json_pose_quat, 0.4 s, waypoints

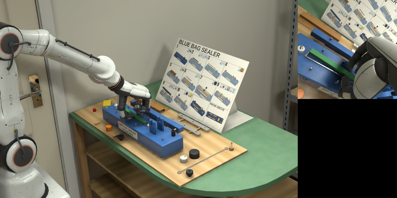R 583 79 72, 2 1 -100, 100 -4 2, 7, tips 25 46 155, 25 87 157, 9 61 101, -14 58 86, -32 56 78. Base. Camera -321 -1293 960, 52 73 -44, 80 -60 -5
{"arm": {"position": [0.583, 0.079, 0.072], "rotation": [0.006, 0.721, 0.693, 0.011], "gripper": 0.007, "thumb": [0.025, 0.046, 0.155], "index": [0.025, 0.087, 0.157], "middle": [0.009, 0.061, 0.101], "ring": [-0.014, 0.058, 0.086], "little": [-0.032, 0.056, 0.078]}, "base": [0.000, 0.000, 0.000]}

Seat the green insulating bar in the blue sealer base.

{"arm": {"position": [0.584, 0.079, 0.086], "rotation": [0.002, 0.717, 0.697, 0.010], "thumb": [0.025, 0.047, 0.155], "index": [0.025, 0.086, 0.157], "middle": [0.009, 0.061, 0.105], "ring": [-0.014, 0.056, 0.092], "little": [-0.031, 0.056, 0.083]}}
